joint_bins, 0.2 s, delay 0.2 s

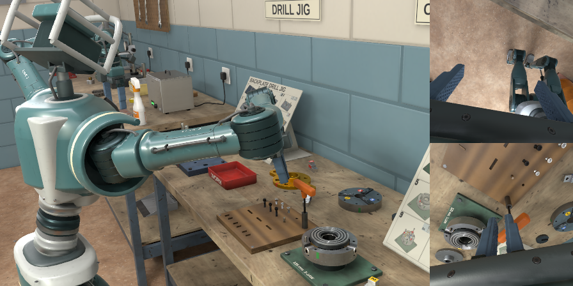R joints 108 54 -103 109 -94 91 104, 468 -278 167, 17 -19 -97, 77 64 1, 13. L joints 16 123 14 127 -47 93 -143, 269 318 311, 0 0 -100, 0 -100 0, 110. Torso joints 394. Base. Camera -267 -1117 628, 51 80 -31, 83 -55 -7

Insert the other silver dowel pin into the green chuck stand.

111 125 122 126 114 113 135 30 128 127 127 128 127 128 128 255 128 128 128 128
